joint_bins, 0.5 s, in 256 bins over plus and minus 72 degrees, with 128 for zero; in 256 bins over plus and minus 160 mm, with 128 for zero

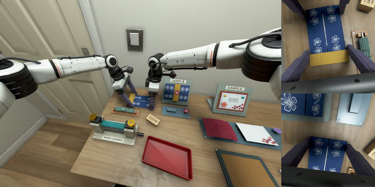R joints 105 8 -123 69 -63 68 150, 541 -59 15, 0 0 -100, -99 14 0, 99. L joints 92 23 -104 67 118 -66 118, 556 59 19, -6 -39 -92, -99 14 0, 103. Torso joints 302. Base. Head 1 44. Camera 152 2 455, 72 2 -69, 2 -100 0

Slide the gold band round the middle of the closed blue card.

128 128 128 128 128 128 128 186 118 136 138 126 138 131 113 195 128 128 128 128 128 128
